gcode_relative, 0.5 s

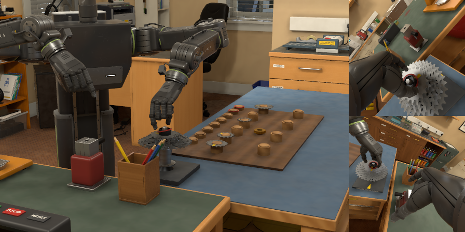R 571 -139 247, -12 27 -96, 92 39 0, 58, tips 12 -9 104, 12 87 104, 5 37 62, -8 34 55, -18 32 50. L 609 68 146, 0 0 -100, -54 84 0, 29, tips 13 -11 104, 13 -67 105, 5 -36 62, -8 -34 56, -18 -33 51. Base. Camera 1977 -427 557, -90 35 -26, 36 93 -1

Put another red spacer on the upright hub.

T1 G91 G1 X0.0 Y0.0 Z0.0 A0.0 B0.0 C0.0 S58.4
T2 G91 G1 X-0.3 Y-0.1 Z-13.5 A0.0 B0.0 C0.0 S28.8
